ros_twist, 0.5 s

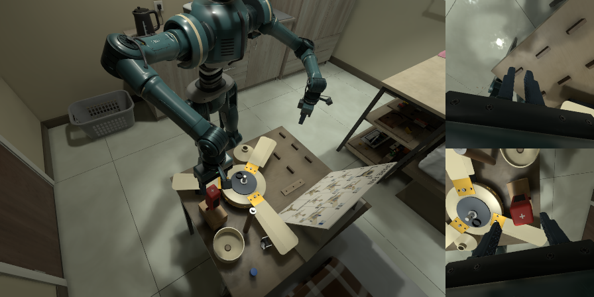R 440 -463 1017, 1 -1 -100, -17 -99 1, 68. L 461 171 903, 0 1 -100, 34 -94 -1, 18. Base. Camera 673 -706 1607, -41 49 -77, 74 67 4

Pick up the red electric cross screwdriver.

right_twist: {linear: {x: 0.002, y: -0.004, z: -0.024}, angular: {x: 0.01, y: 0.01, z: -0.02}}
right_gripper: {position: 0.068}
left_twist: {linear: {x: 0.000, y: 0.000, z: 0.000}, angular: {x: 0.00, y: 0.00, z: 0.00}}
left_gripper: {position: 0.018}
cmd_vel: {linear: {x: 0.000, y: 0.000}, angular: {z: 0.000}}
